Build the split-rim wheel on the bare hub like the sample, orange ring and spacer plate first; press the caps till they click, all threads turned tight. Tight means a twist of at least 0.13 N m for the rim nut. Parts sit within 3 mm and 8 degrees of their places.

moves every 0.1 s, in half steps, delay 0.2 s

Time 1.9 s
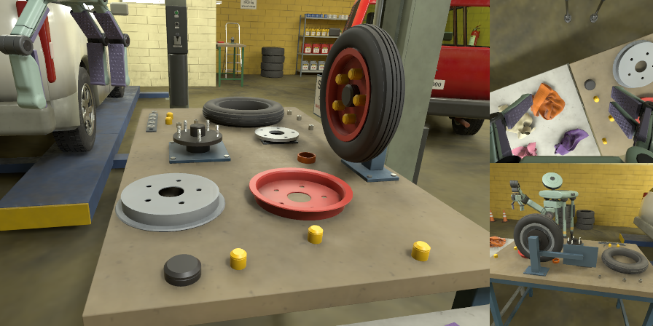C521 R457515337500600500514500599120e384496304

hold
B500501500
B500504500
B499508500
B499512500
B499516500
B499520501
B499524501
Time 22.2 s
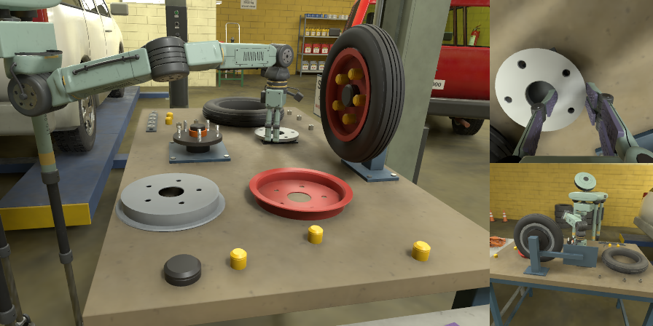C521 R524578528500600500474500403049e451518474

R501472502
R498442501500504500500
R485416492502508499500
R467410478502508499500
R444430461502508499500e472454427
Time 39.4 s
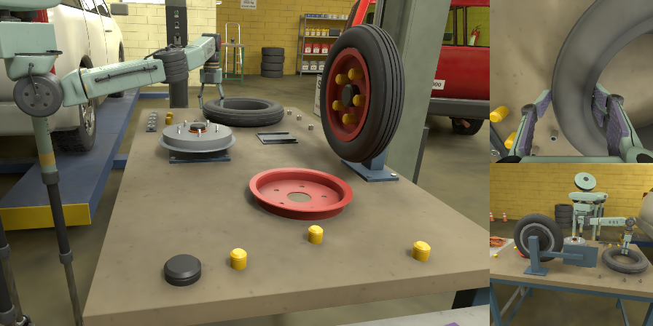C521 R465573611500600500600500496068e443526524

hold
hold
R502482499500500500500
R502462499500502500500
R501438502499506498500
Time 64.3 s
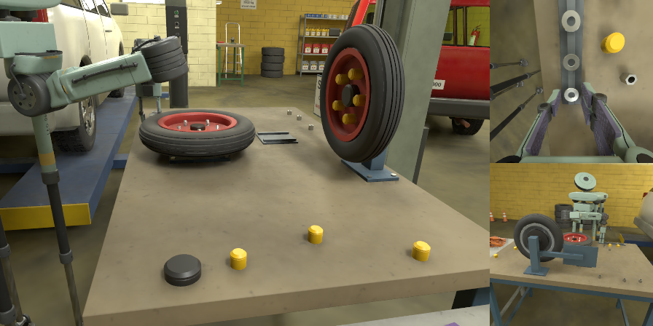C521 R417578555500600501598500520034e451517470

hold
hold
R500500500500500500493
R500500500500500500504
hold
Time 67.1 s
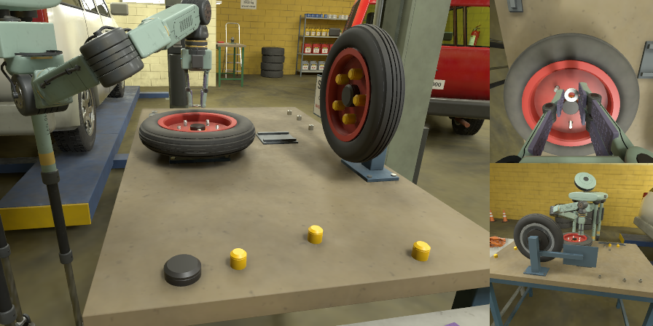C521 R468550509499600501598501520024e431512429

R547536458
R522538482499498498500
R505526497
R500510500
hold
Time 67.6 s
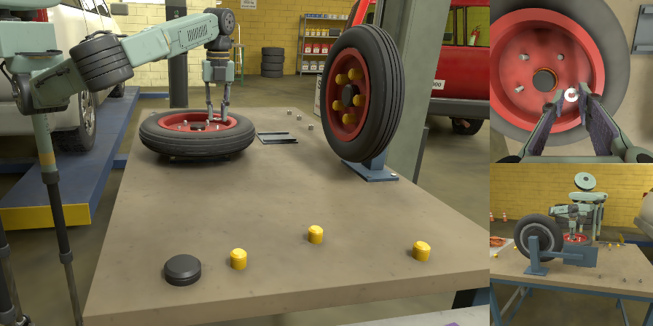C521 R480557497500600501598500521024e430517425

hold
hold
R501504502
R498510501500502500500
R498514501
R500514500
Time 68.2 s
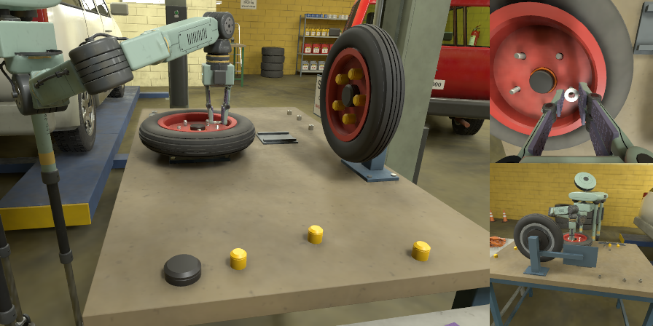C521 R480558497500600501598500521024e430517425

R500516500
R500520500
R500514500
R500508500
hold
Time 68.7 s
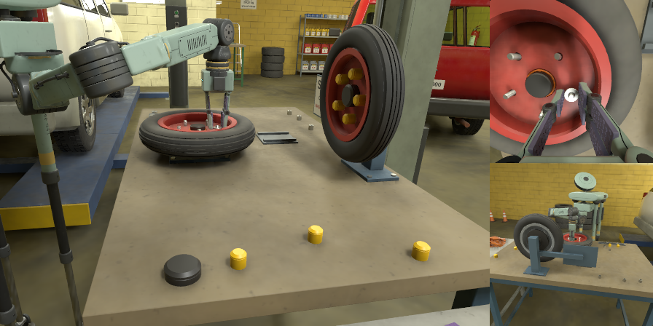C521 R480563497500600501598500520024e430519424

R500502500
hold
hold
R500500500501500502510
R500500500501500502507
hold
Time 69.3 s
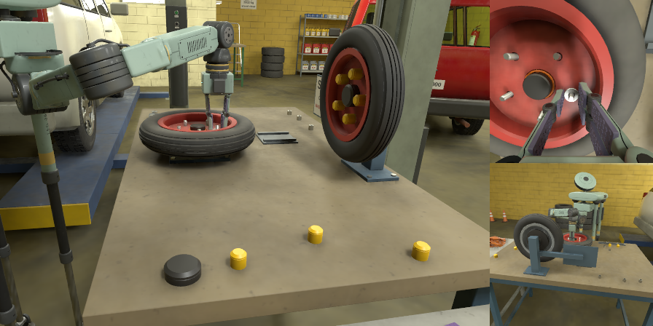C521 R480564497500600500598500520024e430520424

hold
hold
hold
R499474502500500500505
R494448508
R476438525
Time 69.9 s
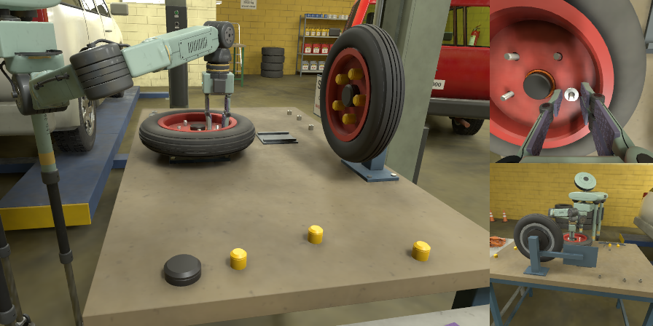C521 R480564497499600501598500520031e430520424

R459442546
R444464563
R434488570
R432500572
R430502577500500500500
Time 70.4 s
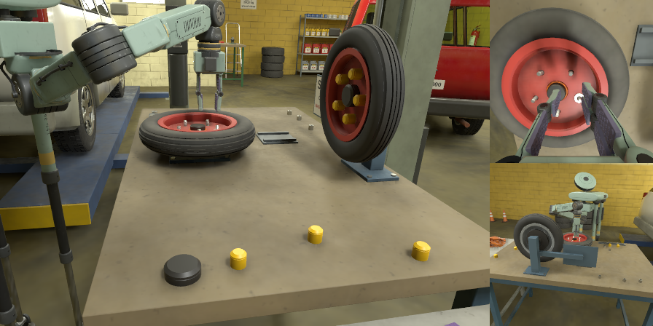C521 R472550507500600501598500520036e431511429

R429500575
R431500575
R431500575
R433502574e528496559
R432502577e535508569
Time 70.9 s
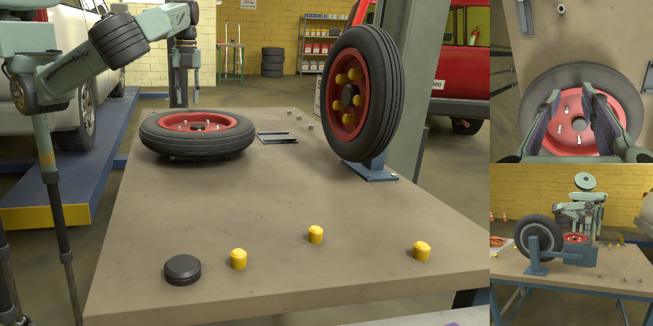C521 R453550527500600500598500520036e436505440

R433500574501502502500e528498571
R429500575e528500580
R429500575e529510585
R431502575e519500586
R433504574e516504591
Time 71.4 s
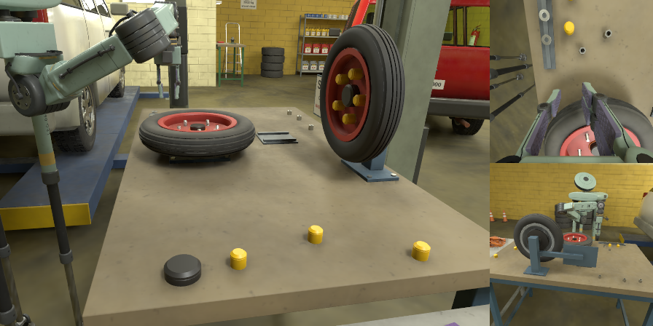C521 R434550548500600500598500519036e443504459

R438520569e518520588
R446544560e515526577
R466572536e512528544
R484588517502500499500e513534519
R495576505
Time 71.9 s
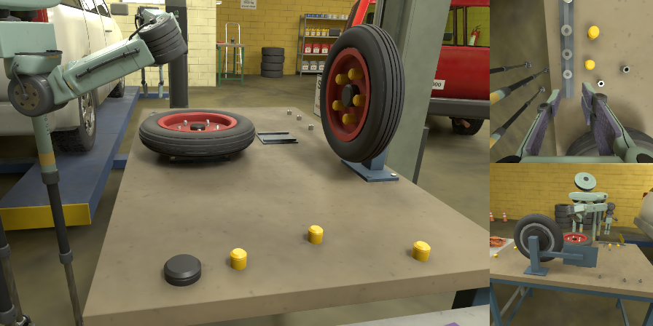C521 R415557568500600500598500519036e449509485

R500554500
R501530498
R502512499
hold
hold
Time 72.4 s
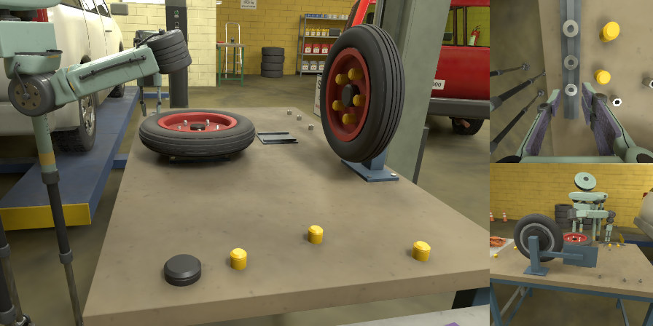C521 R414572569500600500598500519036e450514486

hold
R499514498
R498528499
R498528499
R500520500
hold
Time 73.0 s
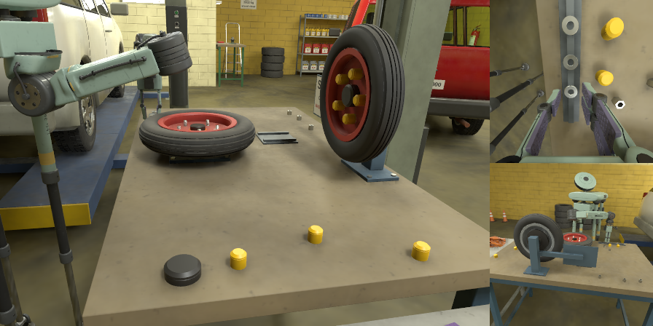C521 R414576569500600500598500519036e451515486

R500502500
R500500500
hold
R500500500500500500484
hold
hold
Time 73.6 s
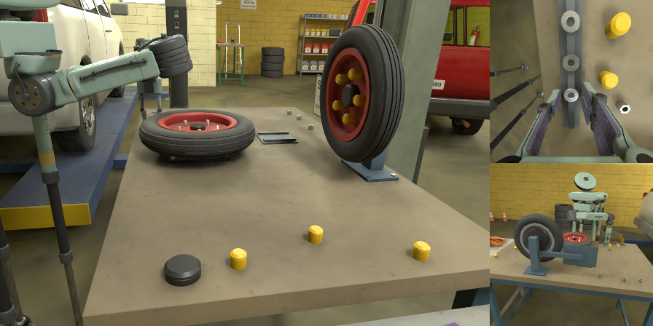C521 R414578569500600500598500519036e451516486

hold
hold
hold
R500500500500500500493
R500500500500500500504
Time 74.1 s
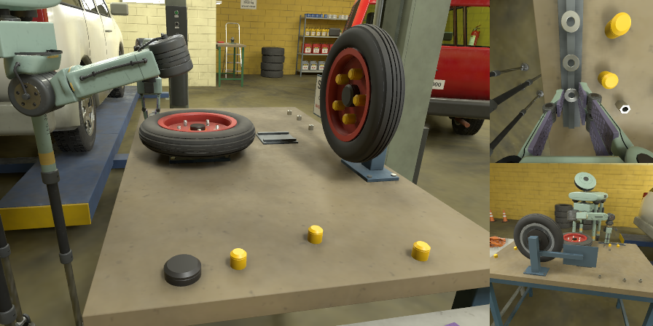C521 R414578569500600500598500519024e451516486

hold
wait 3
R500474500
R500444500500498500500
R503420497500496500500
R508410490500494500500
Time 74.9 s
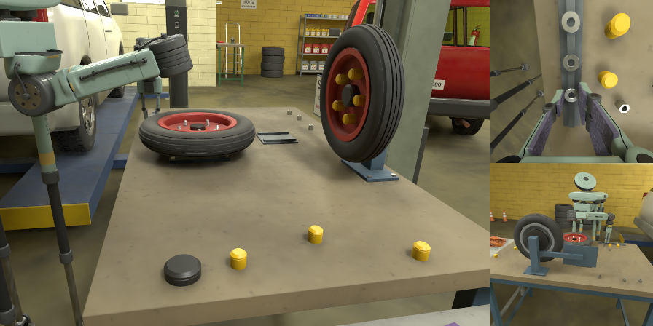C521 R414576569500600500598500519024e451515486

R521420470498494501500
R535440447498496501500
R547462429500496500500
R553480419500494500500e497522414
R557488418498494501500
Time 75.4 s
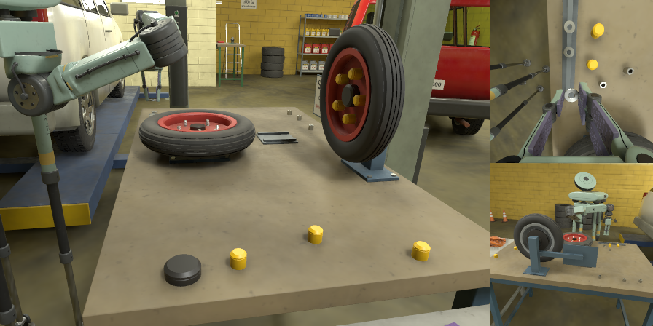C521 R420554560500600501597500524024e448509472

R559488418498494501500
R556488416498494499500e474504412
R556488416498494499500e463492410
R555488419e464498419
R556488416500496500500e455492419
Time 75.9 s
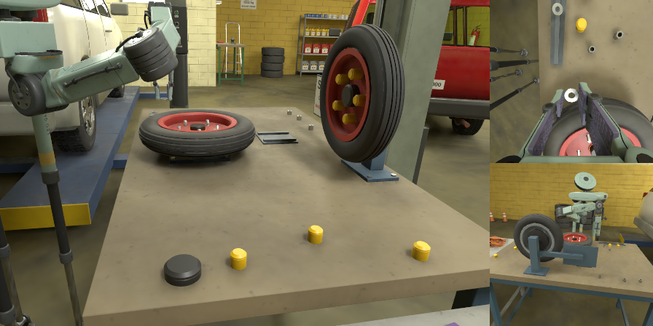C521 R434551540500600501596500529024e445513453

R557490418500494500500e455494427
R553492421498494501500e454490438
R551514428498494501500e456496444
R545536436499496498500
R527546462499496498500
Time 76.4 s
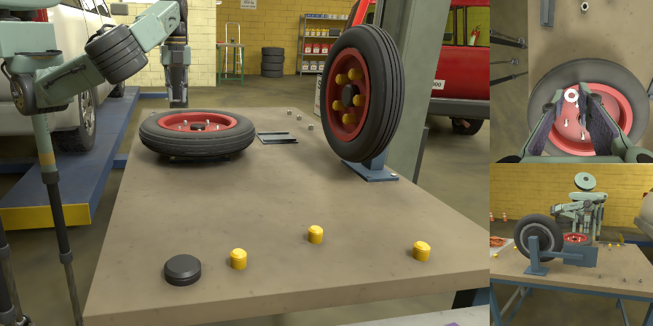C521 R449548518499600501594500534024e433512432

R510542485
R501528498
R498512501500498500500
hold
R500500500500500500500
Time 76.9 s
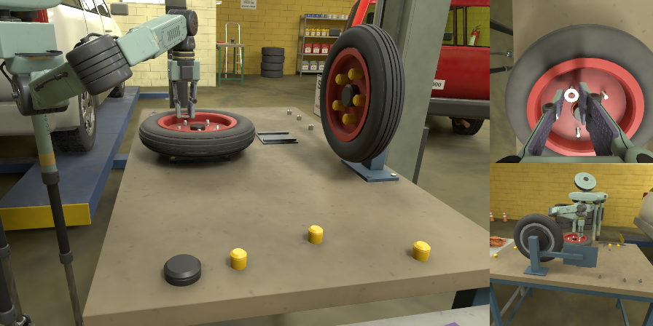C521 R455558508500600500593500537024e429517424

hold
hold
R501504502
R501510502
R501514502
R500516500
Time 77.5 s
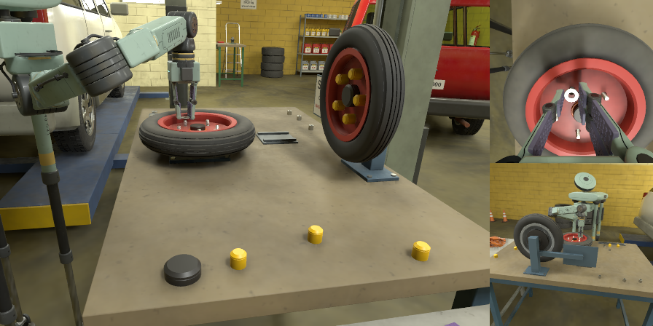C521 R455559508500600500593500537024e429517424

R500516500
R500516500
R500514500
R500510500
hold
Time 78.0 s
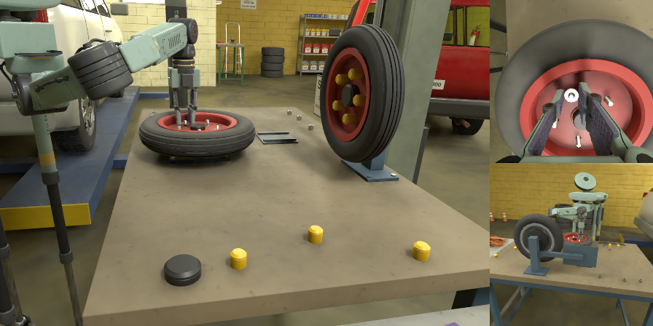C521 R455563509500600500593500537024e430519424

hold
hold
R500500500500500500510
R500500500500500500507
hold
hold
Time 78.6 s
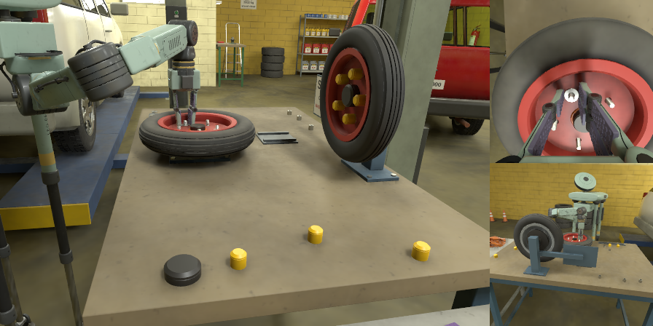C521 R455564509500600500593500537027e430520424

hold
hold
R500472500500500500505
R499444502500502500500
R489426520500504500500
R477424537500506500500
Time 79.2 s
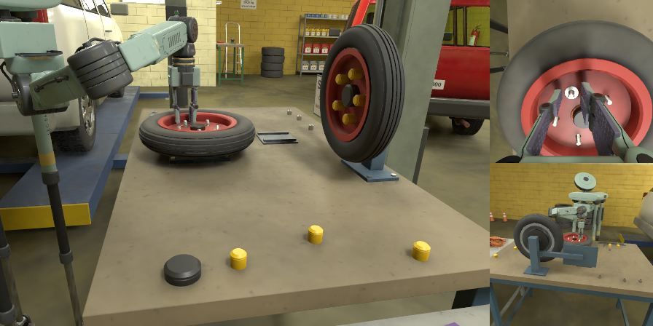C521 R455560509500600500593500537034e429519424

R463454564500506500500
R450492584500504500500
R445516594500504500500
R445520594500506500500
R444520592500506500500e541492582
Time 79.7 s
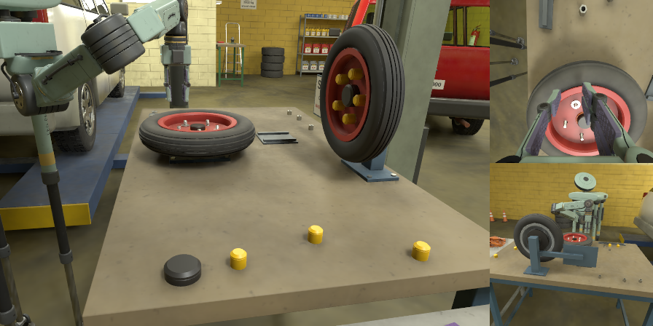C521 R446548524500600500595500533036e433507435

R445522594500506500500e545508591
R446522591502506501500e538508593
R443520594502506501500e538518602
R445520594502504499500e528514604
R446522591502504499500e513500602
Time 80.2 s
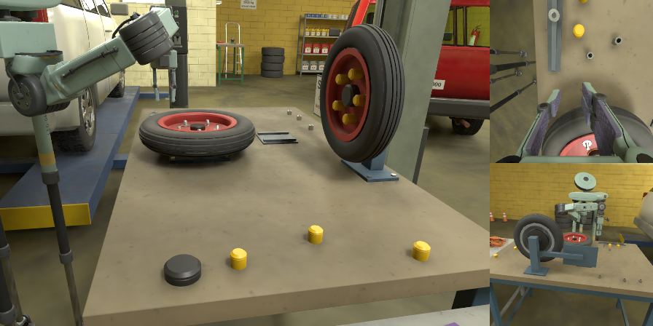C521 R431554550500600500596500527036e443505459

R446520593502506499500e510510607
R446524591502506499500e511528609
R453544579501504502500
R461562564501504502500
R477560539502506499500
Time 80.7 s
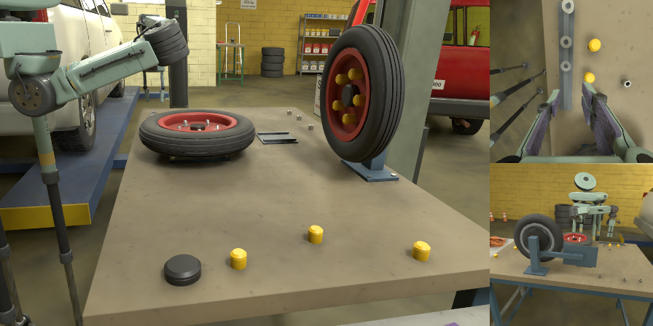C521 R415562577500600499598500522036e448510494

R492548515
R501530502
hold
R502502499
hold
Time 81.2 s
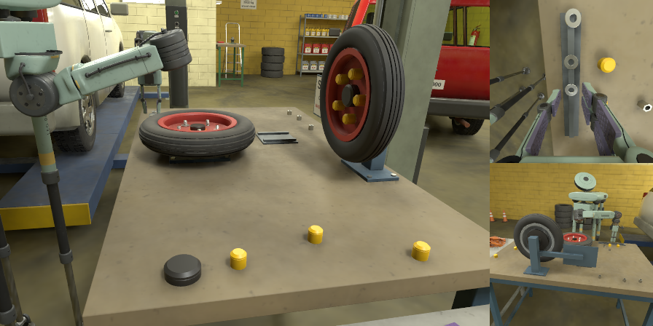C521 R411573582500600500598500520036e448514500

hold
R500516500
R499528498
R499528498
R500520500
hold
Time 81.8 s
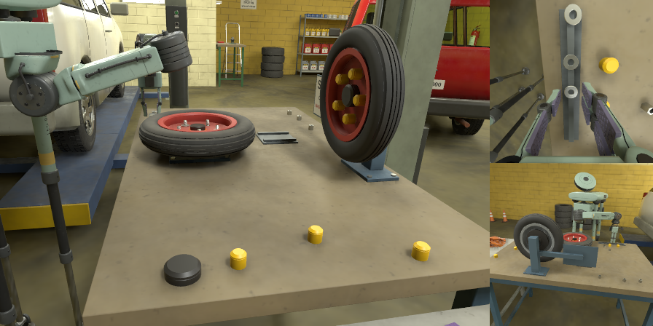C521 R411576582500600500598500520036e449515500

hold
R500500500
hold
R500500500500502500484
hold
hold
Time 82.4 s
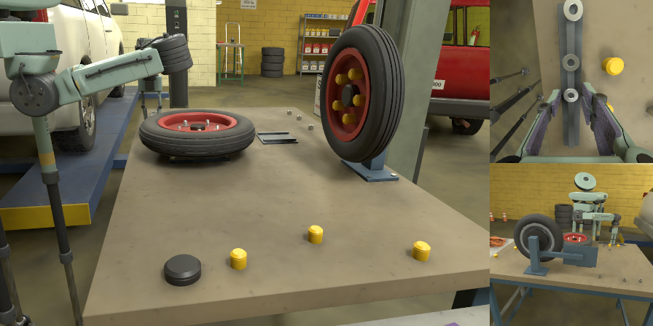C521 R411579582500600500598500519036e449516500

hold
R500500500500500500492
hold
hold
R500500500500500500504
